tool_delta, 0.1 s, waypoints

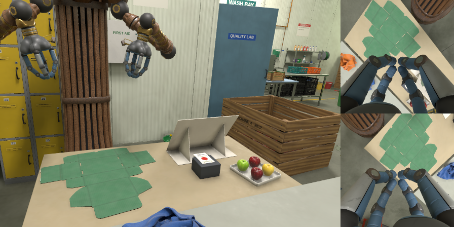R -570 177 1095, 24 97 10, 39 0 -92, 13, tips 0 -16 179, 15 0 178, 0 16 179, -16 0 178. L -190 175 1255, -24 97 -10, -39 0 92, 13, tips 0 16 179, 16 0 179, 0 -16 179, -16 0 179. Base. Camera 682, 2 29 96, 100 -5 0

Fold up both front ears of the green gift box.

R500501500500501500499i500500500m500500500r500500500 L500499500500502500499t500500500i501500499m500500500r500500500 B503475520
